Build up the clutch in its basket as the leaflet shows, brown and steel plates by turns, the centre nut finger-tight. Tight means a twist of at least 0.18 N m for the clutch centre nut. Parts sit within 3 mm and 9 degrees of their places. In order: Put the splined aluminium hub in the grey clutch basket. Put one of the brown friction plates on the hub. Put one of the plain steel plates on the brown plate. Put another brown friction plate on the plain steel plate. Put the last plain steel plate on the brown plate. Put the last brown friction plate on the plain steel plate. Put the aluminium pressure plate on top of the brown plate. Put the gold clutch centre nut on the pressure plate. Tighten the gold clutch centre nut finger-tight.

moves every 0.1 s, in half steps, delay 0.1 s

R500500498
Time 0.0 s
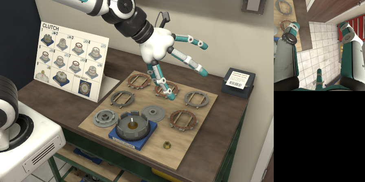C539 R525614413564576502507497400158t500410647i585472647m553573647r447573647l415472647e399523379

B500496502
B501484506
B501469511
B502456516
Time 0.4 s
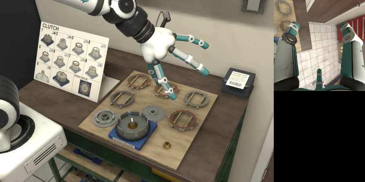C539 R527614413565576503508496400158t500410647i585472647m553573647r447573647l415472647e401523377

B503447519
B503444521
B503446520
B503452518
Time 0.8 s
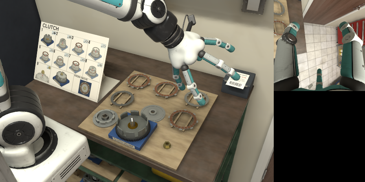C539 R545614407564577506514497401158t500410647i585472647m553573647r447573647l415472647e419523366

B502463514
B501478508
B500492503
hold
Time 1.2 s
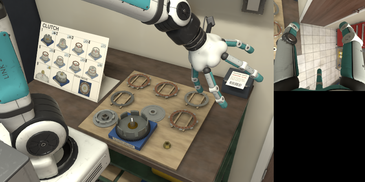C539 R555615405564577509517497402158t500410647i585472647m553573647r447573647l415472647e432523358

hold
hold
R505500497
hold
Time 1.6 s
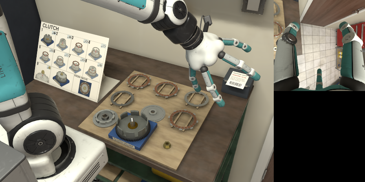C539 R554614405564576509517497402158t500410647i585472647m553573647r447573647l415472647e432523358

hold
hold
R491514521493488503500t500502500i498501500m499498500r501498500l502501500
R484528542487474506500t500506500i494502500m497495500r503495500l506502500
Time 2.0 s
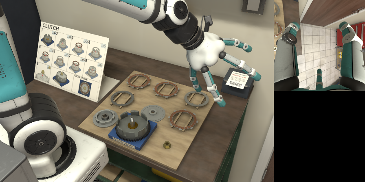C539 R554614406564577509519496402158t500410647i585472647m553573647r447573647l415472647e432523358

R480534552483470506500t500509500i492503500m495493500r505493500l508503500
R478536551483470506500t500510500i491503500m494492500r506492500l509503500
R477534549485468506500t500509500i491503500m494492500r506492500l509503500
R475534547487468506500t500507500i490503500m494492500r506492500l510503500
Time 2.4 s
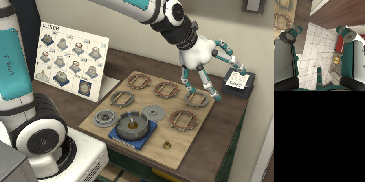C539 R549622417558581512540485410142t500421647i575476647m546564647r454564647l425476647e437523360

R473534547485468506500t500505500i490503500m494491500r506491500l510503500
R471534546485468506500t500505500i490503500m493491500r507491500l510503500
R469534544487468506500t500506500i490503500m493491500r507491500l510503500
R468532542487470506500t500507500i490503500m493491500r506491500l510503500
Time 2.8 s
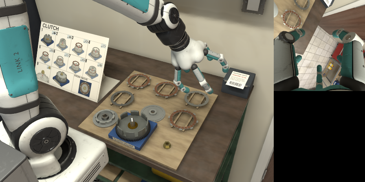C539 R543630428551585516561478424119t500429647i563479647m539553647r461553647l437479647e442523364

R466532541487468504500t500508500i489503500m494491500r506491500l511503500
R466534541487468504500t500509500i489504500m494491500r507491500l511504500
R464534539487468504500t500509500i490503500m497496500r503496500l510503500
R462532539487468504500t500509500i495502500m497496500r503496500l505502500
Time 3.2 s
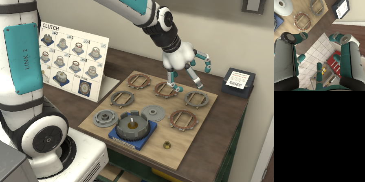C539 R535638437544588518578473444095t500439647i550483647m531543647r469543647l450483647e446524369

R460534537487468504500t500508500i497501500m497497500r503497500l503501500
R461534535487468504500
R461532533487468504500t500505500
R459532532489466504500t500503499i495502499m497496499r503496499l505502499
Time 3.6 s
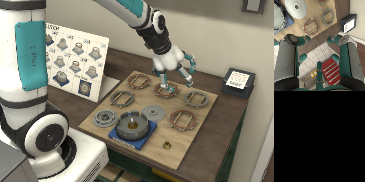C539 R526645446537591519590470467084t500448647i547485647m529540647r472540647l453485647e450525374

R457532530489466504500t500508498i489504497m493490497r506490497l511504497
R455532530489468504500t500502500i500500499m501500500r499500500l500500499
R454532528489468504500i504499501l496499501
R454532526490466503500m504505501
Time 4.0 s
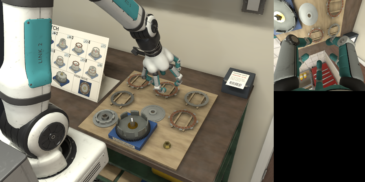C539 R518652452530593519595471490070t500454646i540487645m524534645r475534645l460487645e452526380

R454532524490466503500t500499500
R452532523489466504500
R452532521489466504500
R451532519492468503500
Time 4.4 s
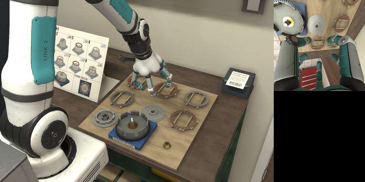C539 R506660459523596517594474521080t500452647i546485647m528539647r472538647l454485647e453528386

R451530517492468503500
R449530515491466505500
R449530515491466505500
R450530513492466503500
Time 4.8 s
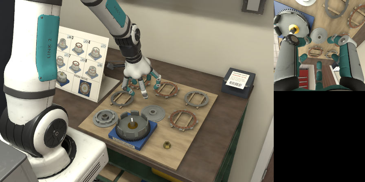C539 R495668463517597515586478545080t500452647i546485647m528539647r472539647l454485647e453530392

R450530511492466503500
R448526509491466505500
R449520507491466505500
R449514505492466503500
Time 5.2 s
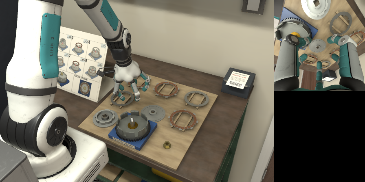C539 R483674466511599511572484567080t500452647i546485647m528539647r472539647l454485647e453533398

R447510502493468503500
R447510502493468505500
R449512501491466505500
R450516499491466505500
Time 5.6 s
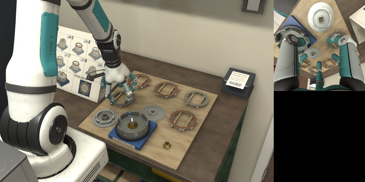C539 R472677467506600507553490584080t500452647i546485647m528539647r472539647l454485647e450534401

R448526496493466505500
R448536495493466505500
R454546495493468503500
R460550494495474503500
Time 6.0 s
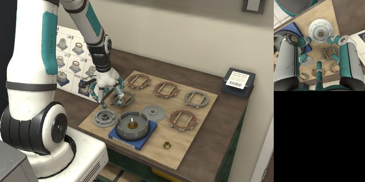C539 R461682466502600503533496594080t500452647i546485647m528539647r472539647l454485647e447537407

R471542494497480504500
R481528493498486502500
R491512495
hold
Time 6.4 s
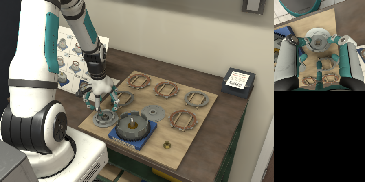C539 R454692466501600500516500599080t500452647i546485647m528539647r472539647l454485647e446542414

hold
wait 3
R501496496
hold
hold
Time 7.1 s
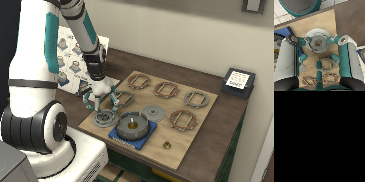C539 R454692465501600500517500599080t500452647i546485647m528539647r472539647l454485647e445542414

hold
R501516492500500502500
R502530486
R502534488
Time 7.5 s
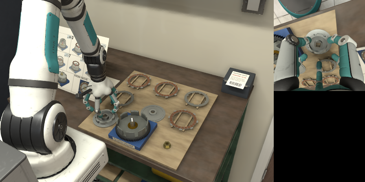C539 R454693465500600500517500599080t500452647i546485647m528539647r472539647l454485647e446542415

R501530492
R501522496
R501516496
R501510496
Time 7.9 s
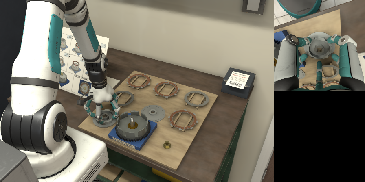C539 R454701464500600500517500599080t500452647i546485647m528539647r472539647l454485647e447546419

R501506496
R500502498
hold
hold
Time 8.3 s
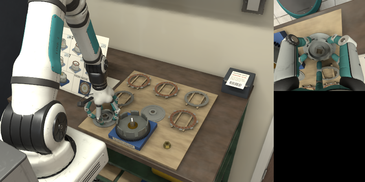C539 R454702463500600500517500599080t500452647i546485647m528539647r472539647l454485647e447547420

Rt500502500i498500500m499499500r501498500l502500500
Rt500505500i494502500m497496500r504496500l506502500
Rt500508500i491503500m495493500r506493500l509503500
Rt500499500i499500500m493491500r502498500l501500500
Rt500505498i492503497m495494498r505493497l508503497
Rt500507498i489504497m495493497r506491497l511504497
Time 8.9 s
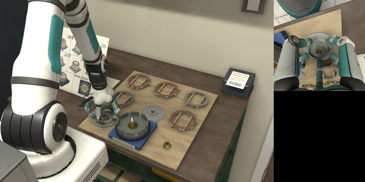C539 R454702463500600500517500599072t500456647i542486647m526535647r474536647l458486647e447547420

Rt500509498i489504497m495494497r506491497l511504497
Rt500506499i489504497m494493497r506492497l511504497
Rt500507499i488504497m493491497r507490497l512504497
Ri486505496m493490496l514505496
Rt500508498i485505496m492489496r508488496l515505496
R501500496t500509497i484505495m491488495r509487495l516505495
R501490496t500510497i483506495m490487495r510486495l517506495
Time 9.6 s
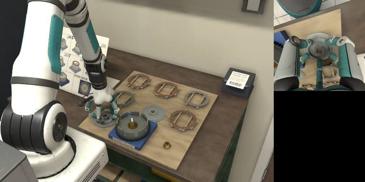C539 R454702464500600500517500599065t500460646i540487646m524533646r476533646l460487646e447547420

R501474496t500511496i481506494m490486494r511485494l519506494
R501452496502502500500t500512496i480507493m489485494r511484494l520507493
R503434496502508500500t500513495i479507492m488484493r512483493l521507492
R512420490500514500500t500514495i478507492m487483492r513482492l522508491
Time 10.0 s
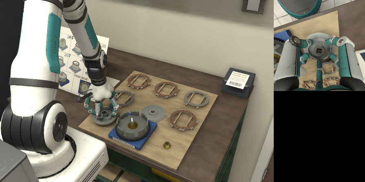C539 R454695463500600500518500598065t500460646i540487646m524533646r476533646l460487647e446544416

R525414479500518500500t500515495i477508491m487482492r514481492l523508491
R547430466500520500500i475508490m486481491r514480491l525508490
R565452453500522500500
R576474446500524500500
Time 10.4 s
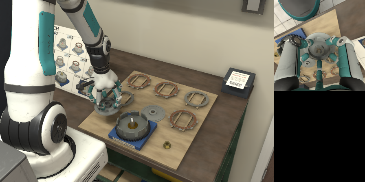C539 R462679458500600501532500595065t500460646i540487646m524533646r476533646l460487647e447534402

R579486445498524500500
R575492446498520500500
R568494451500516500500
R552502459500510500500
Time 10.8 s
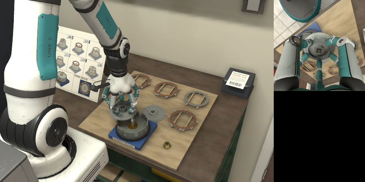C539 R476676448499600500545500589065t500460646i540487646m524533646r476533646l460487647e452531394

R537508471
R518506486498502498500
R505502495
hold
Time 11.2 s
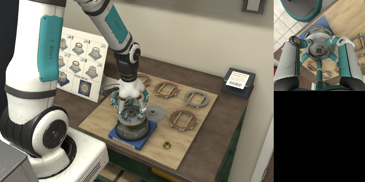C539 R485678442499600500550500587065t500460646i540487646m524533646r476533646l460487647e456531392

hold
R500500498
R500504500
R500514498
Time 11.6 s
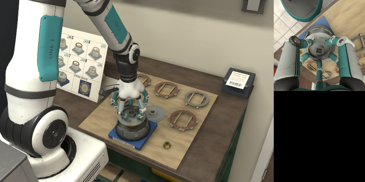C539 R485678442500600500550500587065t500460646i540487646m524533646r476533646l460487647e456531393

R500522498
R501528496
R500530498
R500530498
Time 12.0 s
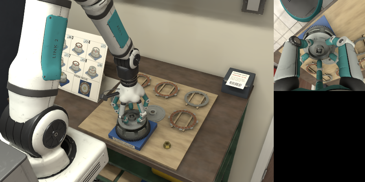C539 R485684442500600500550500587065t500460646i540487646m524533646r476533646l460487647e458533397

R500528498
R501524496
R501518496
hold
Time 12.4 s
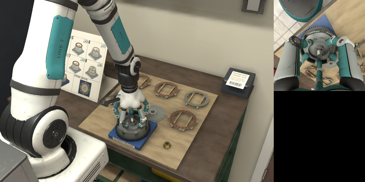C539 R485690442500600500550501587065t500460646i540487646m524533646r476533646l460487647e461537402

R500500498
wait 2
Rt500514495i478507492m487482492r513482492l523508491
R500500498502500500500t500505498i488504496m494491496r506491496l512504496
Rt500496500i501500500m501502500r499502500l499500500
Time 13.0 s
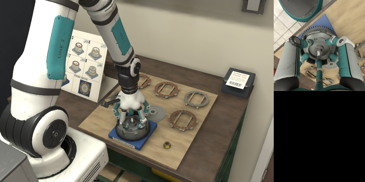C539 R485691442500600500550500587065t500460646i540487646m524533646r476533646l460487647e461538402

Rt500492500i506498500m504506500r496506500l494498500
Rt500491501i507498500m505507501r495507501l493498500
Rt500495501m504505501r496505501l492498501
Ri502499500l496499500
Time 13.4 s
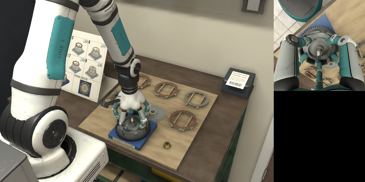C539 R485691443500600500550500587079t500452646i545485646m528538647r473538647l455485646e462538402

Rl499500500
Rl501500500
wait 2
R500476498500498500500
R506454499500496500500t500499500i502500501m501501500r499501500l499500500
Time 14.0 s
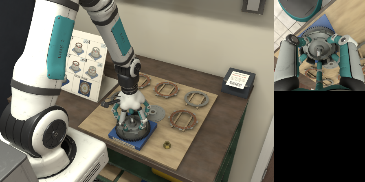C539 R485691442500600500550500587081t500452647i546485646m529539647r472539647l454485647e462538402

R532448505500488500500t500495500i505499501m503504500r497504500l495499500
R561456513500480500500t500492500i508498500m505507500r495507500l492498500
R586478523500474500500t500490500i510497500m506509500r494509500l490497500
R598502524500468500500t500489500i511496500m507509500r493509500l489496500
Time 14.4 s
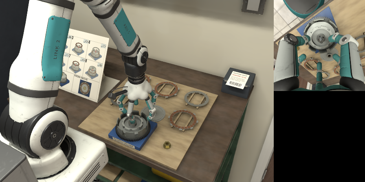C539 R494681445500600501540500592093t500446647i552483647m532544647r468544647l449484647e461534396

R603512525500466500500t500489500i511496500m507509500r493509500l489496500
R603512525500466500500t500492500m505507500r495507500l491497500
R602512523500466498500
R598518522500466498500
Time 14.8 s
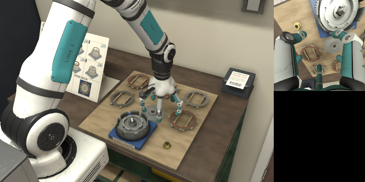C539 R516683451499600500515500599117t500433647i563479647m539554647r461554647l437479647e472541401

R590532523500468498500i501500500
R576546519500472498500
R547550511500480498500
R522544503502488498500
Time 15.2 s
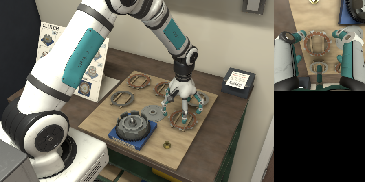C539 R534692456499600499492500600119t500433647i564479647m540555647r460555647l435479647e484553407

R506528499502494498500
R500512498
hold
hold
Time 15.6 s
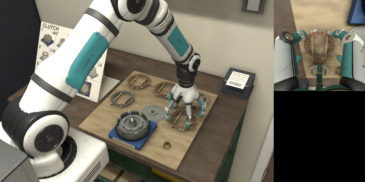C539 R536697456500600500488500599119t500433647i564479647m540555647r460555647l435479647e488558409

hold
hold
R498500498
R496500499
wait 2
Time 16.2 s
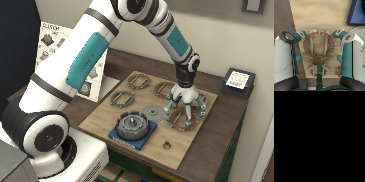C539 R535697456500600500488500599119t500433647i564479647m540555647r460555647l435479647e487558409

hold
R501508496
R501520494
R501524494
R501520496
